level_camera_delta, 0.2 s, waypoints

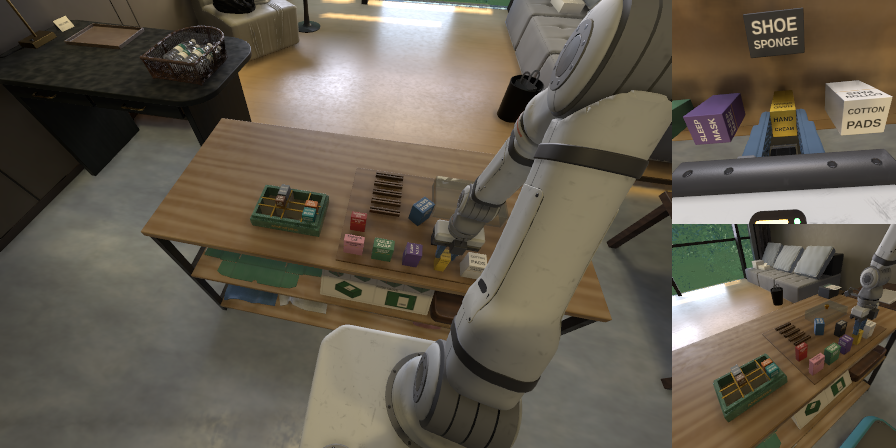R 302 692 382, 0 100 0, 98 0 -21, 27. Base. Camera 770, 0 82 57, 100 0 0

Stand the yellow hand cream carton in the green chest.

R500500500500500500496 B500500500
